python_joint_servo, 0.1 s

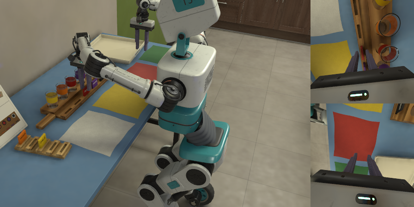R joints 144 59 -123 106 -61 98 -50, 397 -317 148, 1 0 -100, 100 1 1, 40. L joints 114 15 -109 71 115 -86 -38, 533 82 64, 0 0 -100, 100 0 0, 28. Torso joints 215. Base. Camera -295 1360 961, 28 -79 -55, -93 -36 4
right.servo_j([2.521, 1.024, -2.151, 1.845, -1.073, 1.705, -0.867])
right.gripper.move(0.040)
left.servo_j([1.981, 0.266, -1.905, 1.246, 2.010, -1.503, -0.672])
left.gripper.move(0.028)
torso.move(0.215)
base.move(0.000, 0.000, 0.000)

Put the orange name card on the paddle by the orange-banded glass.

left.servo_j([2.015, 0.276, -1.878, 1.220, 2.025, -1.563, -0.686])
